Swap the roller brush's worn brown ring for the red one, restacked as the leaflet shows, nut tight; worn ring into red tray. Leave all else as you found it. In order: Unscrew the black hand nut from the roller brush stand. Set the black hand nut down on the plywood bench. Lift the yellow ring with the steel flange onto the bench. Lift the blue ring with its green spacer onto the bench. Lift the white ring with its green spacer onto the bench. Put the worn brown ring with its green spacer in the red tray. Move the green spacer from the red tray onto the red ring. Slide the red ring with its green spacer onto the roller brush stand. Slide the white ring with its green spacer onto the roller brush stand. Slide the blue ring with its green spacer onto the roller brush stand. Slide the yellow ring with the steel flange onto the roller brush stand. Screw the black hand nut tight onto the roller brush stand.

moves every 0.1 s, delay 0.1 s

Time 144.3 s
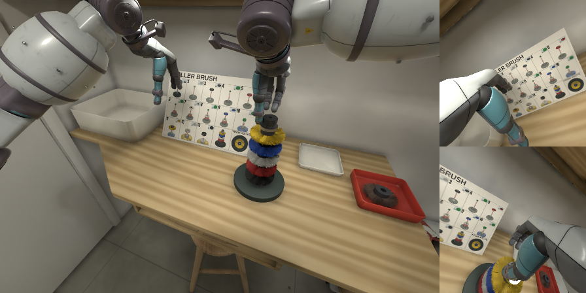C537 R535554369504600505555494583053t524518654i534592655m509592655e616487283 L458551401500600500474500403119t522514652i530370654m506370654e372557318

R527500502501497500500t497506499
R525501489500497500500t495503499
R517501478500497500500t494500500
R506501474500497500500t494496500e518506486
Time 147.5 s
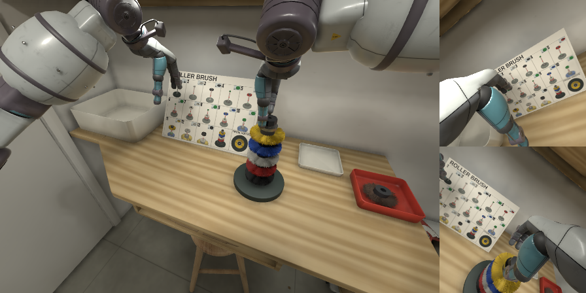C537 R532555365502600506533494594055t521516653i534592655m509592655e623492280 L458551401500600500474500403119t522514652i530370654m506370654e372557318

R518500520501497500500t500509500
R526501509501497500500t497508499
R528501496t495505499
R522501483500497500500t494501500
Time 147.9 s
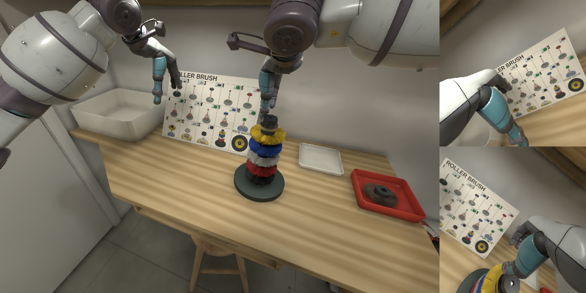C537 R538554373502600506529493595044t527527653i534592655m509592655e625494279 L458551401500600500474500403119t522514652i530370654m506370654e372557318

R512501475500496500500t493496500
R500501474t496493501
R489501476500498500500t498490501
R480500484500497500500t500493501e496493501
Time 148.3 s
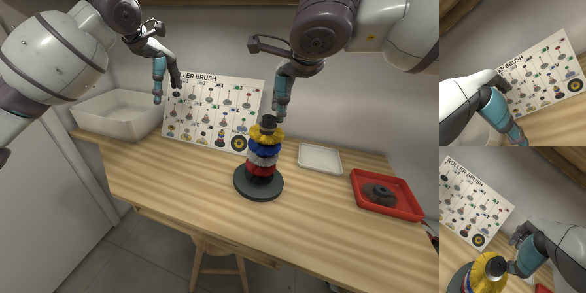C537 R543555365501600507526493596042t519530652i534592655m509592655e632495272 L458551401500600500474500403119t522514652i530370654m506370654e371557318

R475500493500497500500t504493501
R475500503500497500500t505497501
R478501513t507501501
R486501521499498500500t505503500
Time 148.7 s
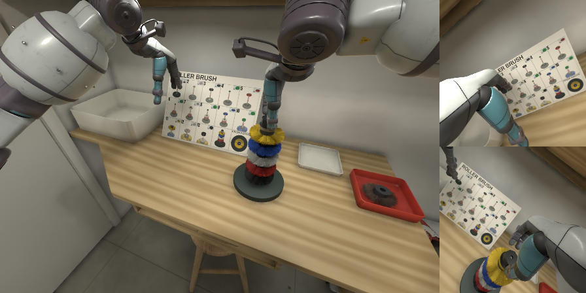C537 R535555361501600507522493597052t518519654i534592655m509592655e629494275 L458551401500600500474500403119t522514652i530370654m506370654e372557318

R495501526500498500500t504506500
R506500525500497500500t501508499
R516500522500497500500t499507499
R525500512501497500500t495509499e514505489
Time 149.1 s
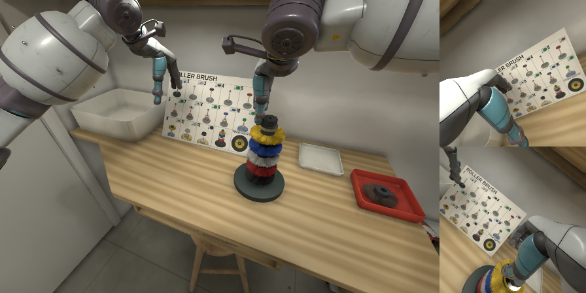C537 R532555370501600506519494598053t527518654i534592655m509592655e625495280 L458551401500600500474500403119t522514652i530370654m506370654e372557318

R530500501501497500500t492509499e521504481
R525501486t492502499
R516501476500497500500t493497500
R503501473500497500500t496493500
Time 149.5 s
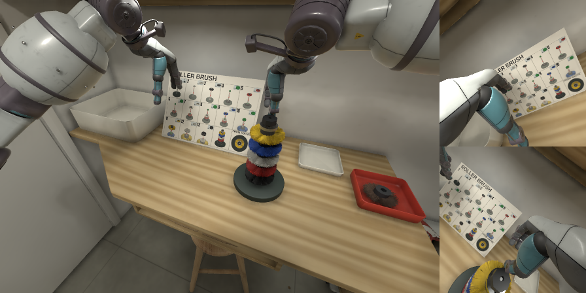C537 R541555371501600507515493599038t522533652i534592655m509592655e631496274 L458551401500600500474500403119t522514652i530370654m506370654e371557317

R493500476500497500500t498493501
R486501480t500494501
R484502485t502496501
R485502489t504497501
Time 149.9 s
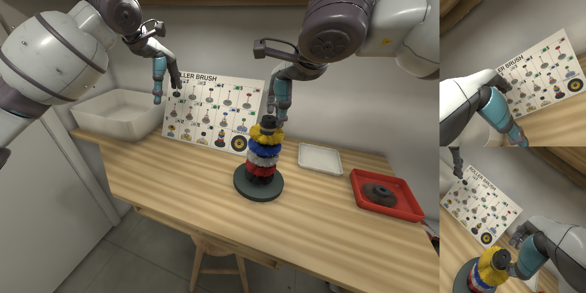C537 R540555361501600507512493599046t516525653i534592655m509592655e635497270 L458551401500600500474500403119t522514652i530370654m506370654e371557318

R489501494t503500500e494494504
R494501497
hold
hold
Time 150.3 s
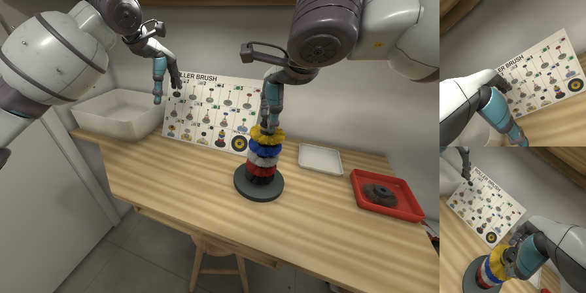C537 R535556358501600507512493599048t521524653i534592655m509592655e633495272 L458551401500600500474500403119t522514652i530370654m506370654e372557318

hold
R500500500500485500500
R501500500500471500500
R503500500500465500500e523519481
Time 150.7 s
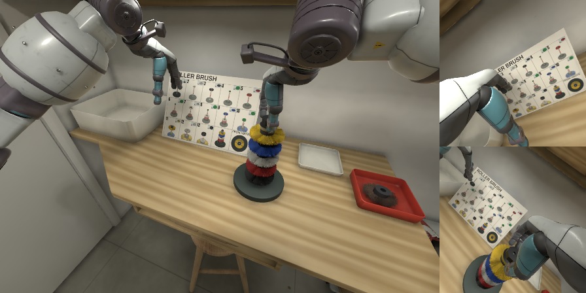C537 R535556358501600507504493600047t521524653i534592655m509592655e635497270 L458551401500600500474500403119t522514652i530370654m506370654e372557318

R503500500500464501500
R501499500499463501500
R500500501499466501500
R501500502500478502500
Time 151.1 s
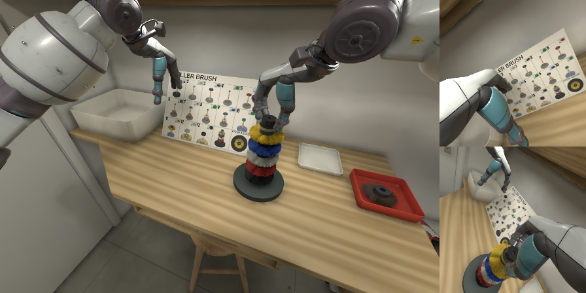C537 R535556358498600506454494589047t521524653i534592655m509592655e642505265 L458551401500600500474500403119t522514652i530370654m506370654e371557318

R501500501
hold
R500500500500500500500
R500500500
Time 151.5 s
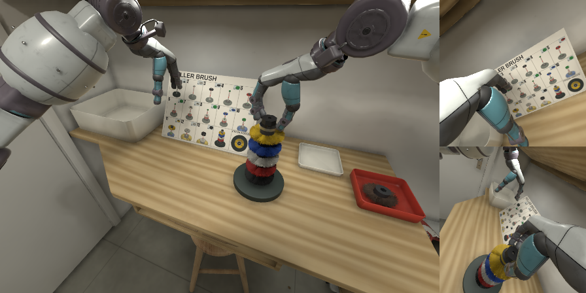C537 R535555358495600505438493578047t521524653i534592655m509592655e644509264 L458551401500600500474500403119t522514652i530370654m506370654e371557318

hold
R500500500
hold
Rt501502500i500498500m500498500
R500500500500501500500t501505500i500495500m500494500
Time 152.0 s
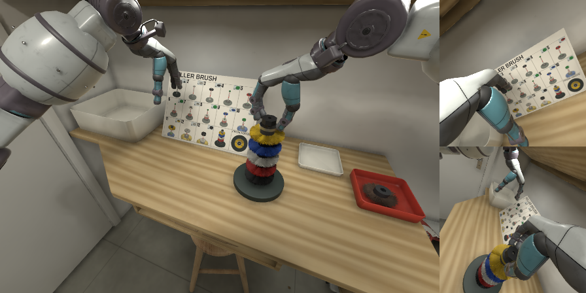C537 R535555358495600505438493578047t521524653i534592655m509592655e644509264 L458551401500600500474500403119t522514652i530370654m506370654e372557318

R500500500500502500500t500508500i500492500m500491500
R500500500500502500500t500510500i500490500m500495500
R500500500500502500500t500505500i500495500m500495500e499495499
R500500500500502500500t500499500i500499500m500499500
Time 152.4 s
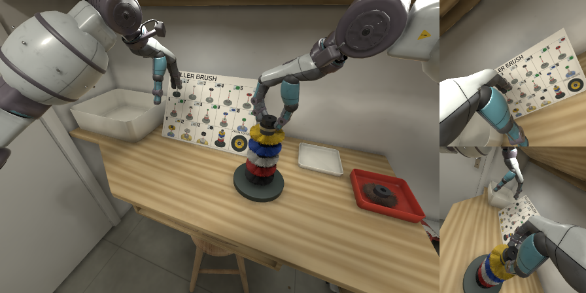C537 R535555358495600505440493580033t521530654i534583655m509584655e644509264 L458551401500600500474500403119t522514652i530370654m506370654e372557318

R499501500500503500500t501512497i499494498m500493497
R499501500500512500500t502525493i498488496m499488495
R500500500500523500500t503530491i498486496m499486495
R499500500500533499500t503523493i499490497m499489496e492497511
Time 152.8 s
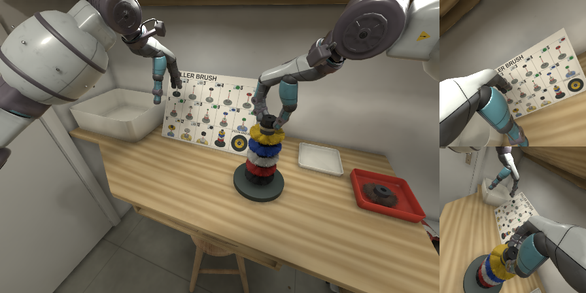C537 R535555358496600506451493587030t520532653i534582654m509583654e643506264 L458551401500600500474500403119t522514652i530370654m506370654e371557318

R499500500501539499500e486501520
R499500501501544500500t504524493i498489497m500488495
R498499501501548500500t505527492i498488497m500486495
R498499501501548499500t506531490i497486496m499485494e459474533
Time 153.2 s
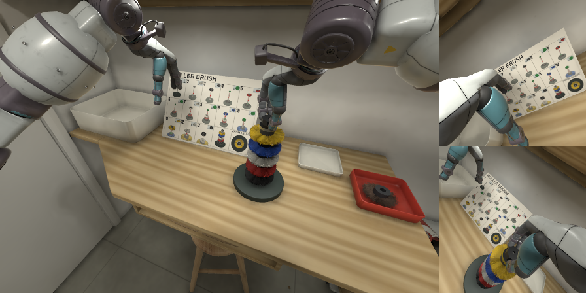C537 R535556358499600507497493600029t519532653i534581654m509582654e637505271 L458551401500600500474500403119t522514652i530370654m506370654e371557318

R499499501500544498500t507533489m499484494
R499499501500534498500t508533489
R500499501500523499500t509532490
R500499500500513499500
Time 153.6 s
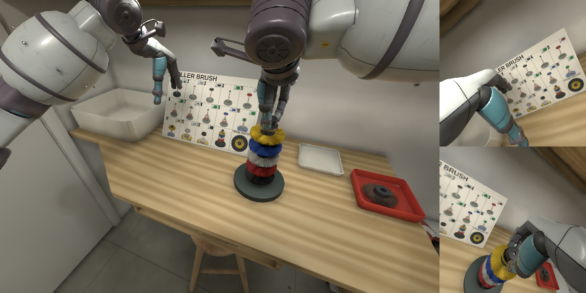C537 R535556358503600506558493581028t516533652i534580654m508583654e623496282 L458551401500600500474500403119t522514652i530370654m506370654e372557318

Rt511530490i498488496m500485494
Rt511529491
hold
Rt511528492i497489497m499486495
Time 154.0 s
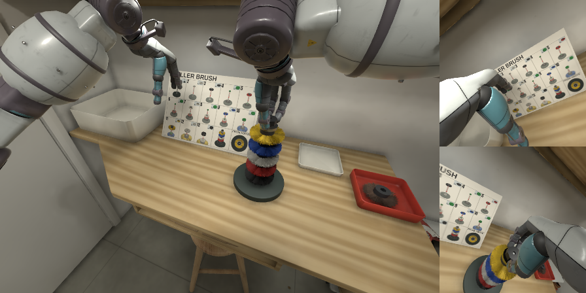C537 R535556358504600506563493577028t517533652i534580654m509583654e619495285 L458551401500600500474500403119t522514652i530370654m506370654e372557318

R500499501500506500500t511527492
R500499501500515500500
R500499501500523500500e475489513
R499499502500529499500e467476512
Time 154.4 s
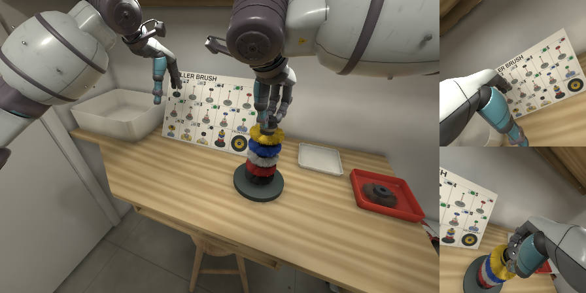C537 R535556358504600505573494568029t519532653i534581654m509583654e616495287 L458551401500600500474500403119t522514652i530370654m506370654e371557318

R499499501500527499500e467473509
R500499501500520499500t510526493i498490497m499487495e473475504
R501499500500511500500e483482500
R501499500500505500500t511525493
